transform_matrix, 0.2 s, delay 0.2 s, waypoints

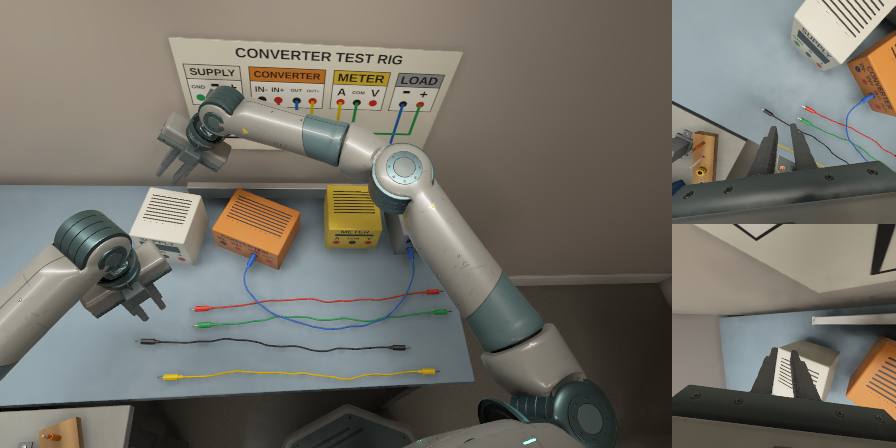R 830 148 170, 29 50 -82, -48 -66 -57, 23. L 548 264 158, 0 -1 -100, 26 -97 0, 23. Base. Camera 196 141 931, 42 -31 -85, -45 -89 10
right matrix: 0.828 -0.478 0.292 0.830 -0.559 -0.664 0.497 0.148 -0.044 -0.575 -0.817 0.170; gripper: 0.023
left matrix: 0.966 0.259 -0.005 0.548 0.259 -0.966 -0.006 0.264 -0.006 0.004 -1.000 0.158; gripper: 0.023
base: 0.000 0.000 0.000

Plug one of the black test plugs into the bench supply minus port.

right matrix: 0.831 -0.475 0.290 0.833 -0.555 -0.667 0.498 0.149 -0.043 -0.575 -0.817 0.170
left matrix: 0.895 0.447 -0.006 0.548 0.447 -0.895 0.001 0.283 -0.005 -0.004 -1.000 0.150
